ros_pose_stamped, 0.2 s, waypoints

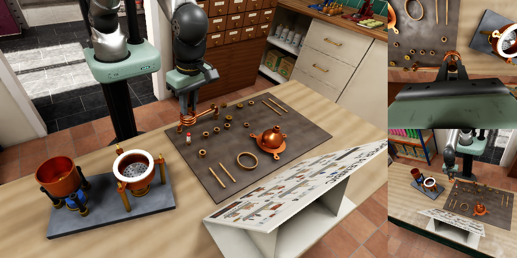R 638 64 210, 0 0 -100, 15 -99 0, 22. Base. Camera 1053 -181 588, -61 39 -69, 51 86 4
pose: {position: {x: 0.6383, y: 0.0639, z: 0.2102}, orientation: {x: -0.997, y: -0.077, z: 0.001, w: 0.000}}
gripper: {position: 0.0216}
base: {forward: 0.0000, left: 0.0000, turn_left: 0.000}

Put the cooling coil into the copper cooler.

pose: {position: {x: 0.6421, y: -0.0855, z: 0.2397}, orientation: {x: -0.997, y: -0.083, z: 0.002, w: -0.001}}
gripper: {position: 0.0000}
base: {forward: 0.0000, left: -0.0002, turn_left: 0.000}
